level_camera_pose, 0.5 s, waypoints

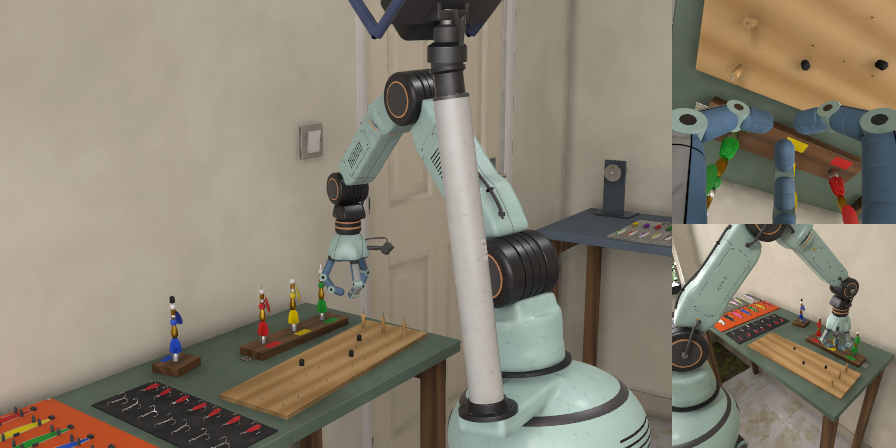R 17 572 1823, -1 100 0, -67 -1 -75, 21, tips 0 -19 133, 15 9 132, -16 10 132. Base. Camera 679, -1 22 98, 100 2 0
R504643706499600500433499425021t500500500i500500500m500500500 B500500500

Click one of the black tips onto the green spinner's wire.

R510661698500600499433499425021m501499500
